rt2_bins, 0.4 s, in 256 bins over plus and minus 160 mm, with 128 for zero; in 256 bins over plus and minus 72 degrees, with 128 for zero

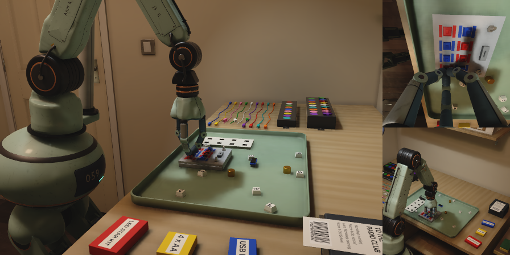R 357 32 53, 0 0 -100, 88 -47 0, 1, tips 0 -8 147, 7 4 147, -8 5 147. Base. Camera 644 -768 352, -32 91 -27, 95 32 -4

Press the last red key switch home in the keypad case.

0 128 128 125 128 128 128 255 128 131 126 124 126 126 132 126 126 128 128 128
